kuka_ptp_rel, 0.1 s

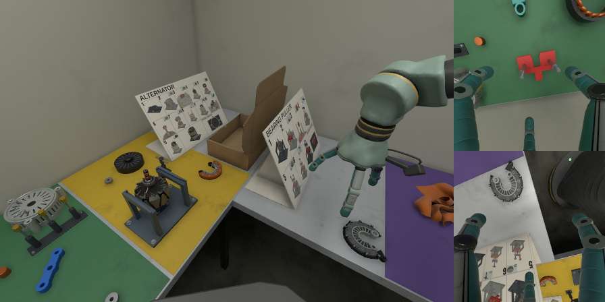R joints -24 134 16 119 -78 70 107, 392 -343 1028, 0 0 -100, 0 100 0, 142, tips 0 -82 147, 71 41 147, -71 41 147. L joints 99 82 -91 64 -134 121 97, 371 690 976, 0 -1 -100, -92 38 0, 124, tips 0 70 147, 61 -35 146, -61 -35 146. Torso joints 342. Base. Camera 110 -11 1390, 78 -12 -62, -15 -99 0

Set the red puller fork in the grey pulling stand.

L: PTP_REL {A1 -0.96, A2 -0.69, A3 0.19, A4 -3.00, A5 0.75, A6 -1.16, A7 0.25}
L: GRIP(124.3)
